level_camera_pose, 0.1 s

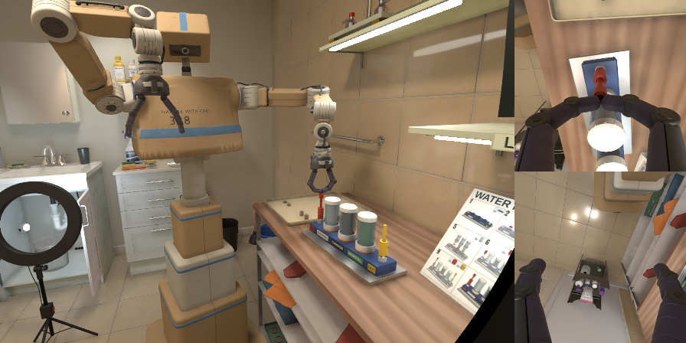R -292 51 805, 0 100 0, 86 0 51, 126, tips 0 -74 146, 0 74 147. L 239 318 1019, 0 100 0, 96 0 29, 0, tips 0 10 130, 0 -7 131. Base. Camera 1286, 0 22 98, 100 2 0
R427513451500600500586500551126t500500500i500500500 L560579505500600500596500529000t500500500i500500500 B500500500

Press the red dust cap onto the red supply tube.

L560580505500600500596500529000t500496500i500503500
